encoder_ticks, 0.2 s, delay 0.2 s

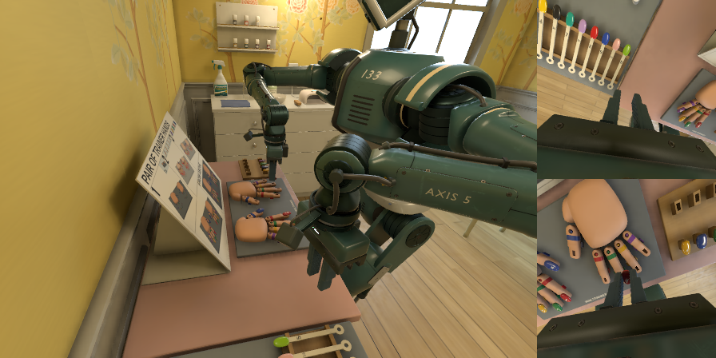R joints 85 36 -106 130 75 -80 107, 300 -106 67, 0 -2 -100, -19 -98 2, 13. L joints 70 86 -72 125 88 -89 51, 335 365 143, 0 -1 -100, 22 -97 1, 21. Torso joints 391. Base. Camera 495 621 488, -21 -84 -50, -97 22 4
3020,2458,847,3527,2904,1143,3265,13,2839,3032,1230,3471,3048,1039,2632,21,391,0,0,2048

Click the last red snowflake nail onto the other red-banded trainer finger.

3002,2341,868,3463,2915,1131,3342,0,2839,3032,1230,3471,3049,1041,2631,21,391,0,0,2048
